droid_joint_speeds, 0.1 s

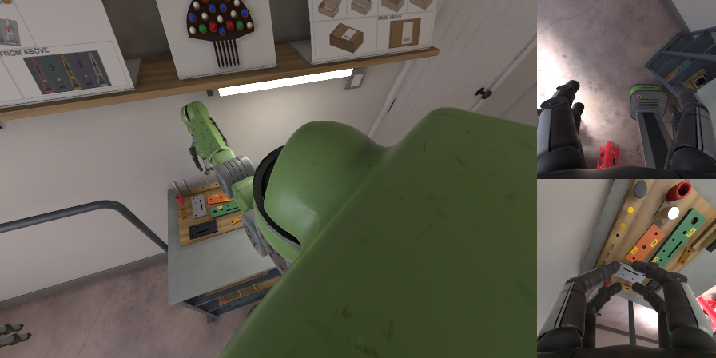R joints 29 31 44 26 140 129 -63, 583 -444 1010, 2 11 -99, -98 19 1, 15, tips 18 -16 146, 18 15 146, -18 15 146, -18 -16 146. L joints 9 17 60 34 57 -145 138, 595 282 1053, 0 0 -100, 0 -100 0, 126, tips 18 74 147, 18 -74 147, -18 -74 147, -18 74 147. Torso joints 806. Base. Head -61 51. Camera 72 -68 1648, 30 -55 -78, -88 -48 0

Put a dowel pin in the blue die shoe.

[0.00, -0.11, -0.08, 0.25, 0.07, -0.04, 0.72, 0.87, 0.000, 0.000, 0.000, 0.000, 0.000, 0.000, 0.000, 0.000, 0.000, 0.000, 0.000, 0.000, 0.00, 0.00, 0.00, 0.00, 0.00, 0.00, 0.00, 0.00, 0.000, 0.000, 0.000, 0.000, 0.000, 0.000, 0.000, 0.000, 0.000, 0.000, 0.000, 0.000, 0.000, 0.000, 0.000, 0.00, 0.00, 0.00]
